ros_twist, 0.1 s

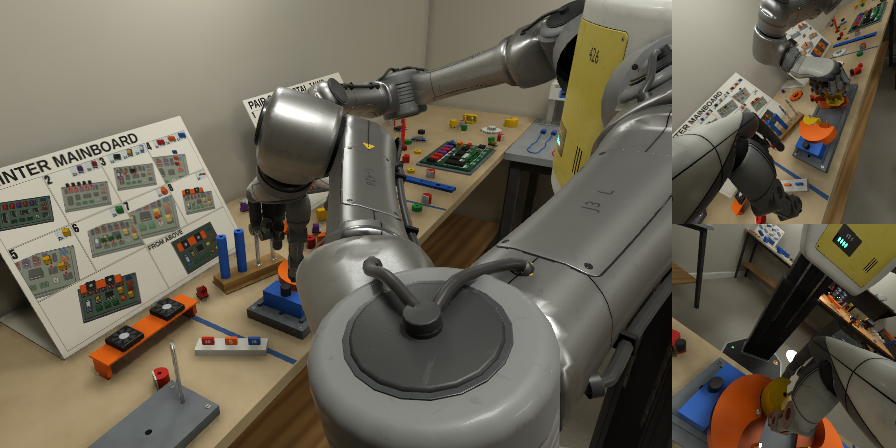R 450 -101 89, -1 -1 -100, -95 32 1, 32, tips 13 17 134, 16 81 136, 7 48 68, -11 46 60. L 501 146 183, 0 0 -100, -58 81 0, 47, tips 12 -7 134, 17 -94 135, 7 -47 80, -11 -44 71. Base. Camera 314 721 533, 18 -87 -45, -98 -20 0

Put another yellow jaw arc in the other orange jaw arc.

right_twist: {linear: {x: 0.002, y: 0.002, z: -0.012}, angular: {x: 0.00, y: 0.00, z: 0.00}}
right_gripper: {position: 0.017}
right_thumb: {thumb_x: 0.000, thumb_y: 0.000, thumb_z: 0.000}
right_index: {index_x: 0.000, index_y: 0.000, index_z: 0.000}
right_middle: {middle_x: 0.000, middle_y: 0.000, middle_z: 0.000}
right_ring: {ring_x: 0.000, ring_y: 0.000, ring_z: 0.000}
left_twist: {linear: {x: 0.000, y: 0.000, z: 0.000}, angular: {x: 0.00, y: 0.00, z: 0.00}}
left_gripper: {position: 0.047}
left_thumb: {thumb_x: 0.000, thumb_y: 0.000, thumb_z: 0.000}
left_index: {index_x: 0.000, index_y: 0.000, index_z: 0.000}
left_middle: {middle_x: 0.000, middle_y: 0.000, middle_z: 0.000}
left_ring: {ring_x: 0.000, ring_y: 0.000, ring_z: 0.000}
cmd_vel: {linear: {x: 0.000, y: 0.000}, angular: {z: 0.00}}
